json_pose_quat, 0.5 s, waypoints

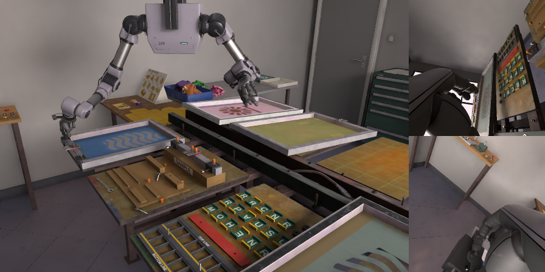R 303 -559 38, 1 0 -100, -72 -69 0, 0, tips 15 35 108, 22 55 110, 5 45 63, -12 43 56, -28 40 51. L 427 413 282, 42 53 -74, -90 36 -26, 96, tips 15 12 123, 26 -105 124, 5 -106 125, -16 -106 122, -40 -102 103. Base. Camera 1821 337 668, -93 -9 -36, -10 100 0
{"right": {"position": [0.303, -0.559, 0.038], "rotation": [0.001, -0.920, 0.392, -0.003], "gripper": 0.000, "thumb": [0.015, 0.035, 0.108], "index": [0.022, 0.055, 0.110], "middle": [0.005, 0.045, 0.063], "ring": [-0.012, 0.043, 0.056], "little": [-0.028, 0.040, 0.051]}, "left": {"position": [0.427, 0.413, 0.282], "rotation": [0.352, -0.558, 0.746, 0.091], "gripper": 0.096, "thumb": [0.015, 0.012, 0.123], "index": [0.026, -0.105, 0.124], "middle": [0.005, -0.106, 0.125], "ring": [-0.016, -0.106, 0.122], "little": [-0.040, -0.102, 0.103]}, "base": [0.000, 0.000, 0.000]}

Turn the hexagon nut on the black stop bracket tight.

{"right": {"position": [0.302, -0.562, 0.037], "rotation": [0.001, -0.961, 0.277, -0.001], "thumb": [0.016, 0.034, 0.108], "index": [0.022, 0.056, 0.110], "little": [-0.027, 0.040, 0.051]}}
